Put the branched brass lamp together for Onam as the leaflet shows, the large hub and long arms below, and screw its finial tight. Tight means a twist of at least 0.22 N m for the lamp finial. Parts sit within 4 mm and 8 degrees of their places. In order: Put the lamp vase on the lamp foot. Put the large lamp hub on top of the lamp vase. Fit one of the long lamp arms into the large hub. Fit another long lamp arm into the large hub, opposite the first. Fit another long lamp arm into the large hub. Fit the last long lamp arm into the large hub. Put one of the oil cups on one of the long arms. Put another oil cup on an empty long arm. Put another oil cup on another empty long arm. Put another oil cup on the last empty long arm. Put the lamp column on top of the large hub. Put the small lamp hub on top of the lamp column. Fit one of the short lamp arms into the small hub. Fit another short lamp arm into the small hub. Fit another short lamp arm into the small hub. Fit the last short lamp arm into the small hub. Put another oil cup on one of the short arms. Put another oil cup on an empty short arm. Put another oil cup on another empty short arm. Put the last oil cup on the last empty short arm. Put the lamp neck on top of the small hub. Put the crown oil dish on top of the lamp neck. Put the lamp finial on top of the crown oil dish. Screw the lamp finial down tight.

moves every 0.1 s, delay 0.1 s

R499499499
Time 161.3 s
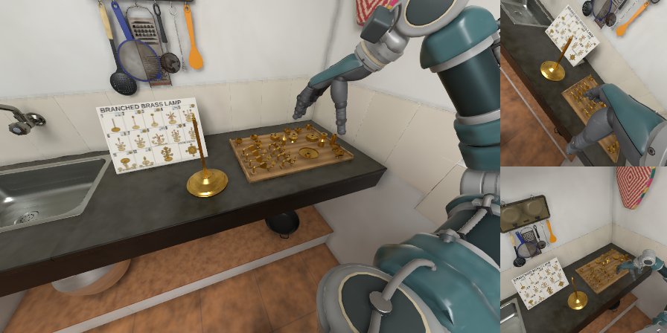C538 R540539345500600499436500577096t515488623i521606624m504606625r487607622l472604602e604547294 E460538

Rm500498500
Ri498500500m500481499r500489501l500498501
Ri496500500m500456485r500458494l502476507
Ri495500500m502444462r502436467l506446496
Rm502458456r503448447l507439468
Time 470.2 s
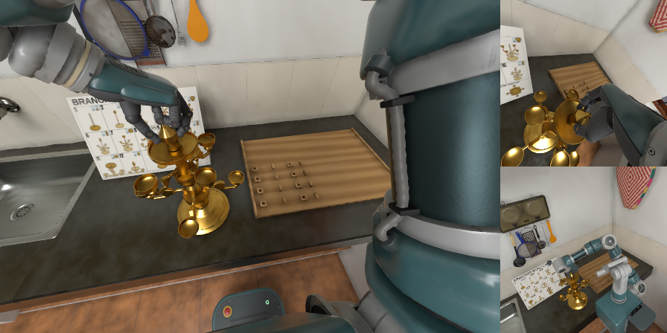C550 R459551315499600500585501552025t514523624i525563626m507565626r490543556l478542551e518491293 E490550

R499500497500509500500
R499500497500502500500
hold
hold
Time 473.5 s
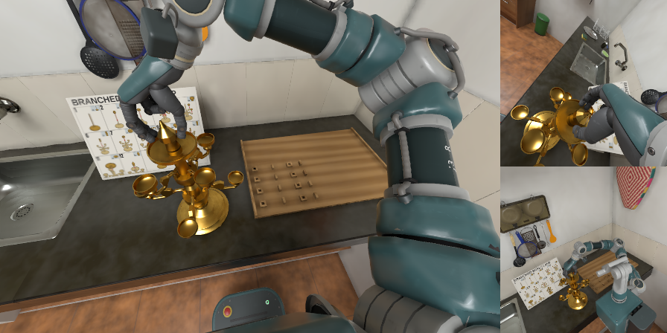C550 R459551315500600499401500487041t515519624i524575625m506575626r490540566l479540559e559529319 E490550

R500501498500441500500e453519511
R499501498499441500500e451506505
R500500498499442499500e450496500
R500500498500451499500e457490497
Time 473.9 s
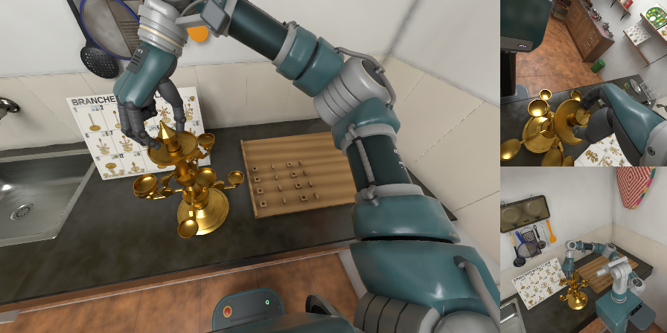C550 R459551314499600499450498413041t515519624i524575625m506575626r490540566l479539560e537536323 E490550

R500500498500463499500e469488495
R501500499500479499500
hold
R500500499
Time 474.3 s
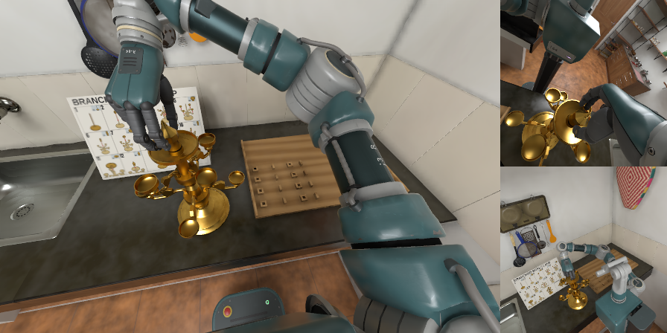C550 R460551314499600498493498400041t515519624i524575625m506575626r490540566l479539560e530533322 E490550

R499500499501500499500
R499500498
Rt500504500i500496500m500495499
R499500498500501500500t500505500i500495500m500494499
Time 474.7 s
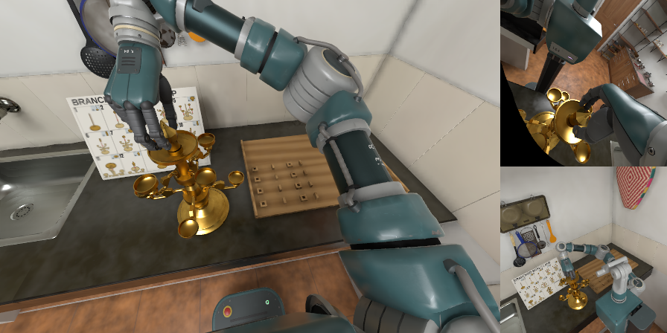C550 R459551314500600499493499400041t515519624i524575625m506575626r490540566l479539560e529532321 E490550

R499500499500502500500t500505500i500495500m500494500
R499500499500503500500t500499500i500495500m500495500
R500500498500505500500t500499500i500495500m500495500
R500500497500510500500i500495500m500495500e510499501
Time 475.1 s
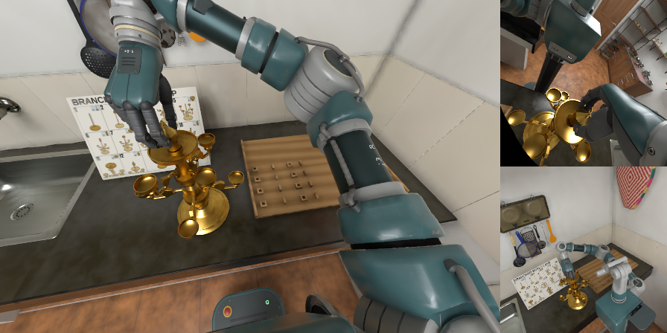C550 R459551314500600498490498400031t515521625i524568625m506568625r490540566l479539560e530533321 E490550

R499500498500518501500i500495500m500501500
R499500499501528501500i500495500m500501500e527496501
R499500500501537500500t501504499i500499499m500498499
R499499499501547500500t501511498i499496498m500494498r500500498l500500499e545491496
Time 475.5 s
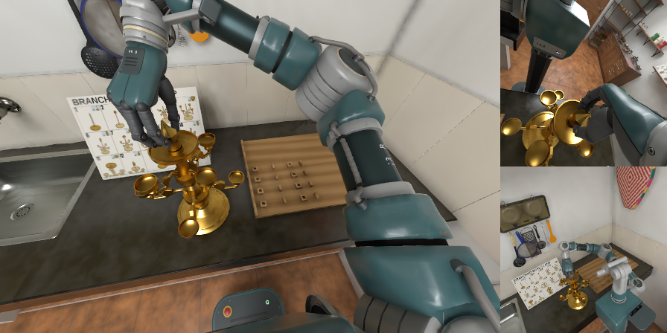C550 R459551314500600499461499408030t515520625i524564626m506567626r490540566l479539560e540531322 E490550

R498500500500554501500t501517496i498493497m499490497r500500497l501500497
R498499500500558501500t502521495i498490497m499489496e549481487
R498499500500558501500t502519495r500500497l501501497
R498499500501558501500m500489496r500500497l501501497e534462476
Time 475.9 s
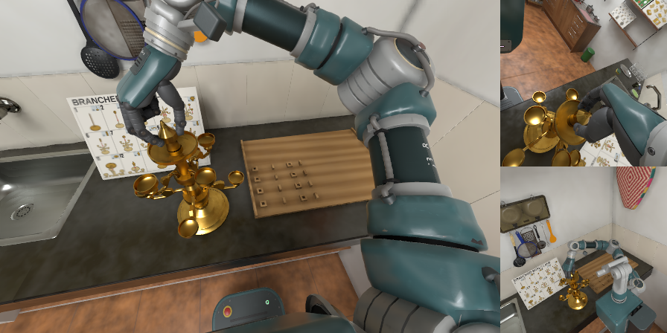C550 R459551315500600499409500458026t515524624i524564625m506566625r490540563l479539557e558524317 E490550

R498499500501557501500t501518495
R499499500501556500500r500500497l500500498e511449468
R499499500500555500500
R500499500501555500500r500501497l500500498
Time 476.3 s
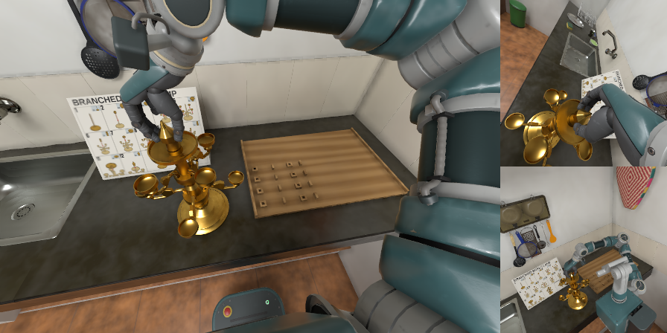C550 R458551315500600499406500535026t515524624i524564625m506566625r490540560l479540554e563505305 E490550

R500500500501555500500e474451465
R501500500501557500500
R501499499501558500500r499501498l500501499e453460465
R501500499500558500500t500516496
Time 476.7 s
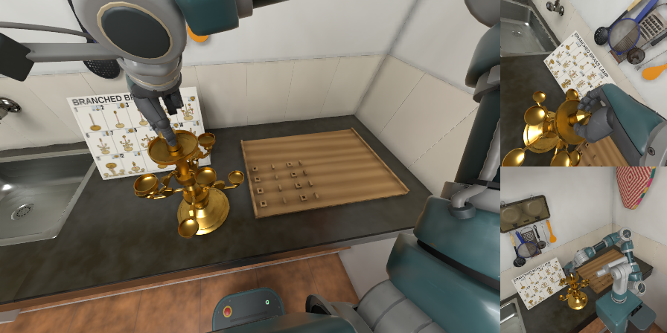C550 R459551315499600499458500591026t515524624i524564625m506566625r490541558l479540553e550487292 E490550

R501499499500558499500t500518496m499488496l500501499e446484482
R501499498500557499500t500515497i499491498m499490497r500502499l500501499
R501500498500557499500t500517496i498490497m500489496
R501499497501557500500t501519495e453510503
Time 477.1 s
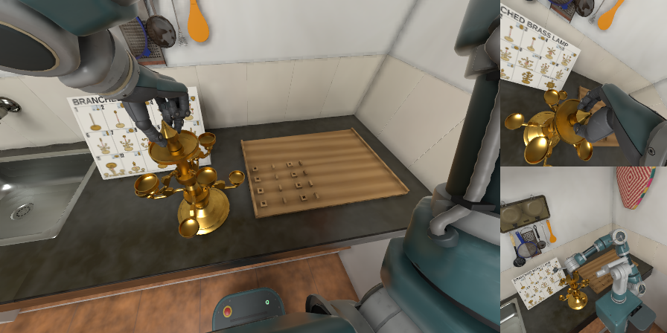C550 R459551315499600499536501593026t515524624i524564625m506566626r490542556l478541551e529482285 E490550

R501499497501554500500t500517496i498491498e463525523
R500499497500543500500t500518495i498490497m499488495e475529531
R500499497499531500500e485525525
R500499497500516500500t500512497i499493497m499491496
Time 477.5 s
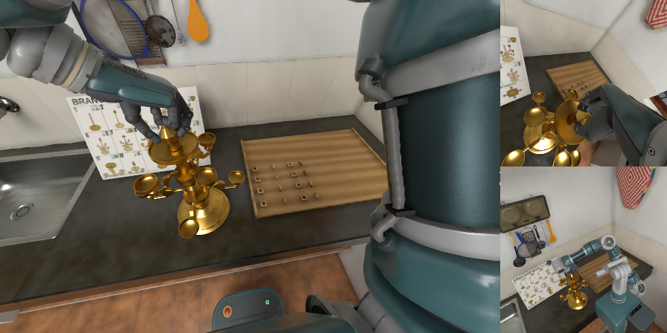C550 R459551315499600500587501549026t515524624i524564626m506566626r490543556l478542551e518491293 E490550

Rt501514497i499492498m500490496
Rt501517496m500489496
Rt501519495i498490497m499488495
R500500498500500500500m499488495
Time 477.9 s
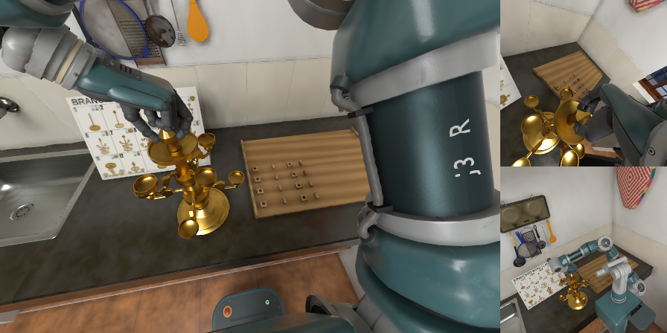C550 R459551315500600500591500541026t515524624i525564626m507566626r490543556l478542551e517492294 E490550

Rt500518495
hold
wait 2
R499499497499498501500t500510498i499495499m500493498e501504504
R499499497499496501500t500501500i500499500m500499500e503506508
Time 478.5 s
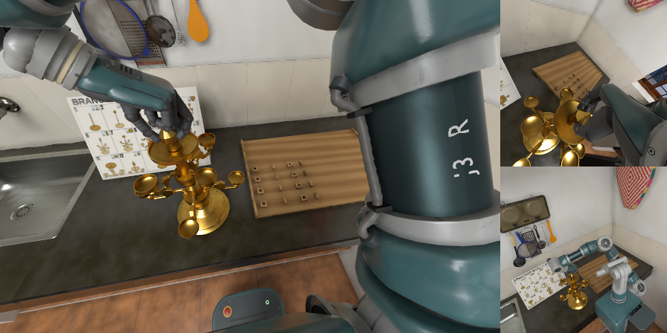C550 R460551315500600500592500540026t515524624i524564625m506566626r490543556l478542551e517493294 E490550

R499499497499493501500t500499500i500501500m500501500e505508511
R499500497500488500500t499498500i500501500m500501500
R499500498500480500500t499498499i499501499m500502499
R499500499500470500500t499497499i499501499m500502499e518493498
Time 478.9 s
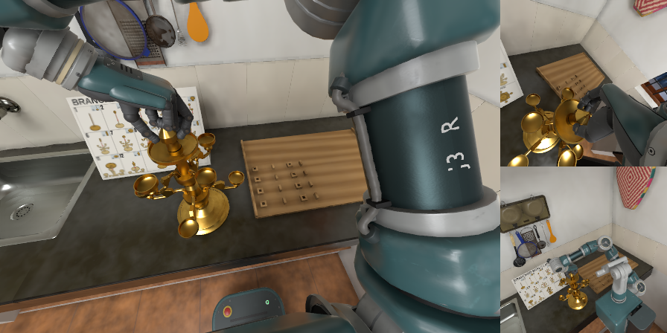C550 R459551315500600500586500551030t516522624i525567626m506568626r490543556l478542551e519494297 E490550

R499500500500458501500t500495500i499508499m500508499r500499502l500499501e528482488
R499500499500447501500t500497501i499509500r500498506l501498505e539484492
R499499498500442500500t500499501i500507500m500505500r500499505l500499504
R499500499500441500500i500501500m500501500r500499503l500499503
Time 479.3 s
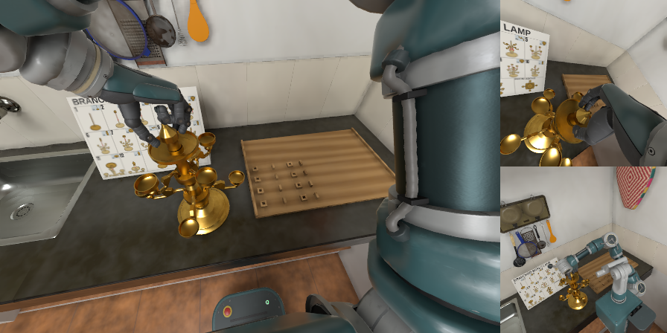C550 R459551315499600499541501591042t515518624i524575625m506575625r490541560l478540554e534490296 E490550

R499500500500441501500r500500502l500500502
R499500499500441501500r500500502
R500500498501441501500r500500502l501500502
R499500498501441501500r500500502
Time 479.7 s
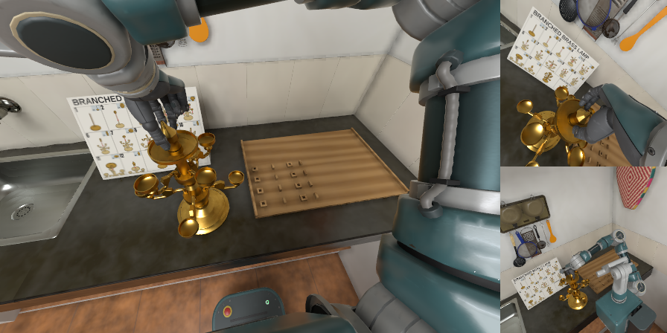C550 R459551315500600499461501592042t515518625i524575625m506575625r490541563l478540557e553502306 E490550

R499499498500442501500r500500502l500500502
R498499499500443500500r500500502l500500502
R499500499500444500500
R499500498499444500500r500499501
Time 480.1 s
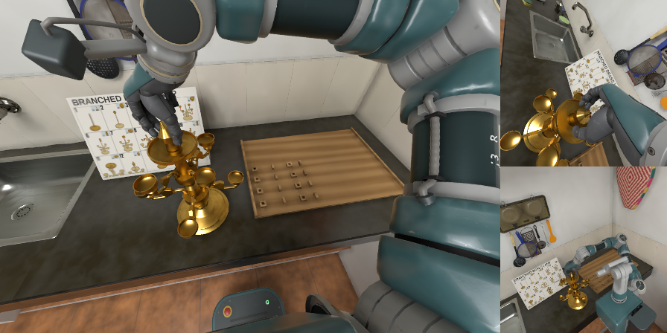C550 R458551315500600500407500536042t515518625i524575625m506575625r490541565l478540559e562521315 E490550

R499500499499443500500r500499501
R499500499499441501500
R499500498499441501500
R499500498500441500500e454519510
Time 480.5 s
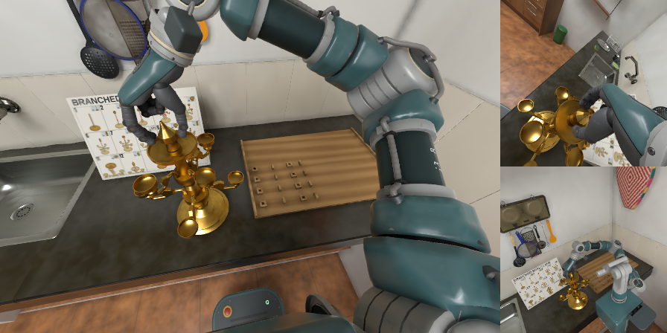C550 R459551315500600499406500467042t515518625i524575625m506575625r490540566l478540559e555533320 E490550

R500500498500441499500
R500500498500441499500e451495499
R500501498500451499500e462483495
R500499498500464499500e472482494
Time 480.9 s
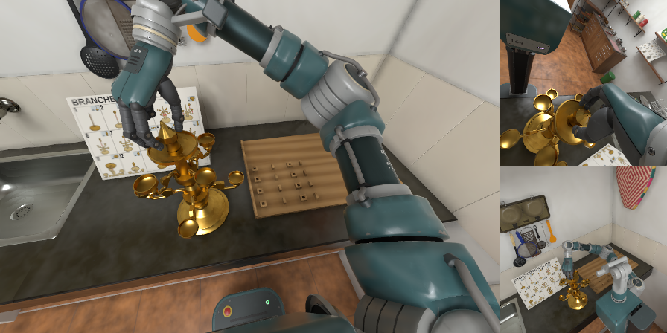C550 R459551314499600498468498405042t515518625i524575625m506575625r490540566l478540559e534535322 E490550

R500499498500479499500
hold
hold
hold
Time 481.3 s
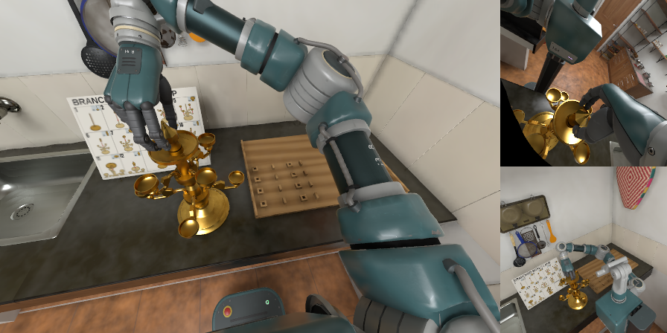C550 R459551314499600498494498400042t515518625i524575625m506575625r490540566l478540559e529533321 E490550

hold
Rt500505500i500496500m500496500
R499500498500501500500m500495500
R499500498500503500500t500506500i500495500m500495500
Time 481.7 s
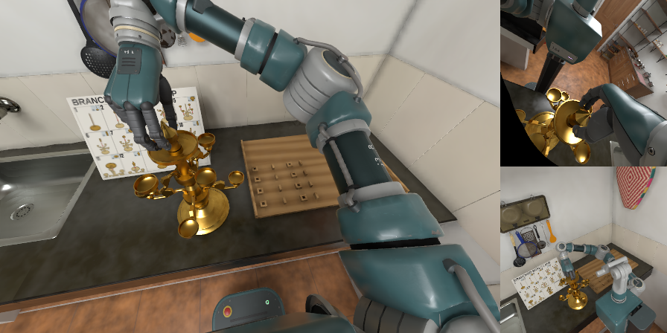C550 R459551314500600498493498400036t515521625i524572625m506572625r490540566l478540559e529533321 E490550

R500500499500504500500t500500499i500495500m500495500
R500500498500509500500m500495500
R499500498500515500500t500499500i500495500m500495500
R499500498501525500500i500495500m500495500e524497501
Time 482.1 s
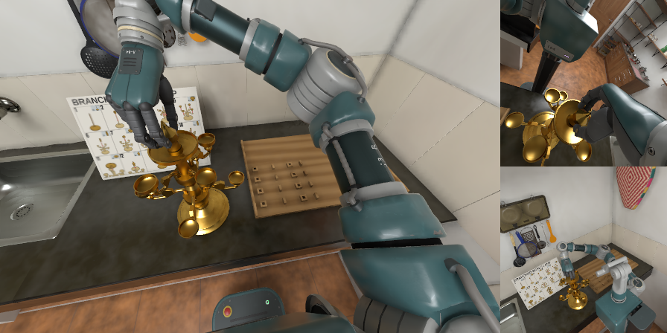C550 R459551314500600498480498402031t515520624i524567625m506566625r490540566l478540559e533533322 E490550

R499500499501534500500m500495500
R499500499501545500500t500502500i500499500m500499500e544492497
R499500500500553501500t501511498i499498499m500496498r500500499l501500499
R499499501501557501500t502518496i499494498m499493497r500500497l501500497e550481488
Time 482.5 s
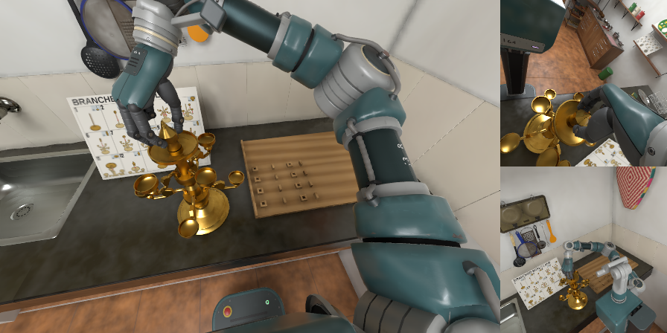C550 R459551314500600499437500422030t514520625i524565626m507565626r490540566l478540559e543531322 E490550

R499499501501557501500t503521494i499491497m499489495
R499499500501558501500t502519495r500500497e537466478
R499499500500558501500t502519495i498489497m500487495r500500497l500500498
R499499500500557501500i498489497l500500498e515452470
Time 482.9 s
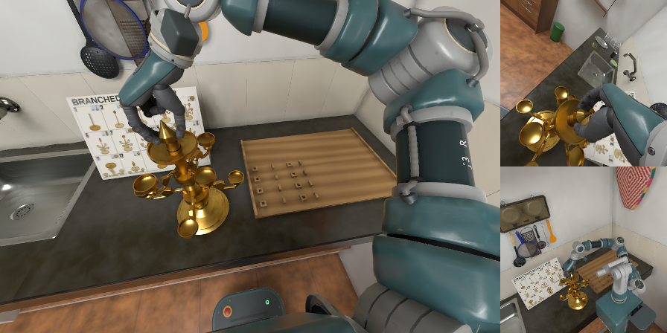C550 R459551315500600499400500501026t515524624i524565625m506566625r490540562l479540556e563517313 E490550

R499499500501556500500r500500497l500501498
R500499499501555500500r500500497l501501498
R500499499501555500500e477451467
R500499499501556500500r500501497l500501498
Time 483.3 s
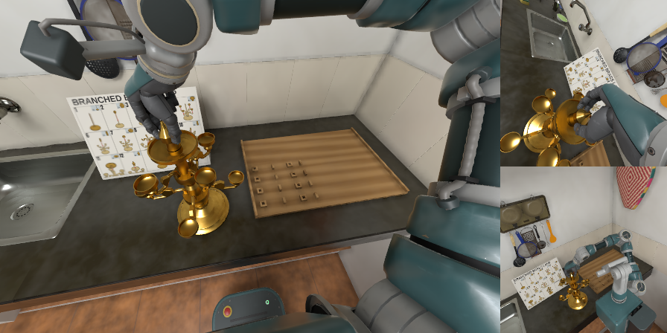C550 R459551315499600499428500570026t514524624i524564625m507566626r490540559l479541553e560497300 E490550

R500499499501557499500e455457466
R501499499501558499500
R501499498501559499500r499501499l500501499e444473469
R500499498501558500500e444488482
